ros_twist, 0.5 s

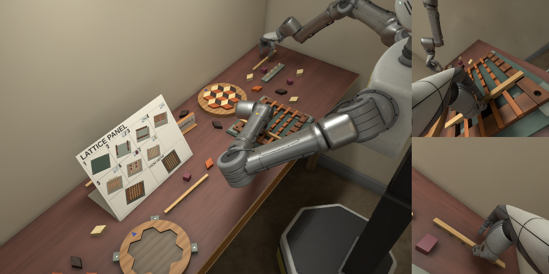R 797 -473 856, 5 0 -100, 100 1 5, 15, tips 15 28 134, 17 73 135, 7 47 80, -11 44 71. L 490 40 840, 0 -8 -100, 1 100 -8, 0, tips 17 -42 133, 17 -63 135, 7 -48 68, -11 -47 60. Base. Camera -44 1077 1966, 45 -54 -71, -78 -62 -2

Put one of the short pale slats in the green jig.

right_twist: {linear: {x: 0.000, y: 0.000, z: 0.001}, angular: {x: 0.00, y: 0.00, z: 0.00}}
right_gripper: {position: 0.015}
right_thumb: {thumb_x: 0.000, thumb_y: 0.000, thumb_z: 0.000}
right_index: {index_x: 0.000, index_y: 0.000, index_z: 0.000}
right_middle: {middle_x: 0.000, middle_y: 0.000, middle_z: 0.000}
right_ring: {ring_x: 0.000, ring_y: 0.000, ring_z: 0.000}
left_twist: {linear: {x: 0.000, y: -0.001, z: -0.021}, angular: {x: 0.00, y: 0.00, z: 0.00}}
left_gripper: {position: 0.000}
left_thumb: {thumb_x: -0.002, thumb_y: 0.000, thumb_z: 0.000}
left_index: {index_x: 0.000, index_y: 0.000, index_z: 0.000}
left_middle: {middle_x: 0.000, middle_y: 0.000, middle_z: 0.000}
left_ring: {ring_x: 0.000, ring_y: 0.000, ring_z: 0.000}
cmd_vel: {linear: {x: 0.000, y: 0.000}, angular: {z: 0.000}}
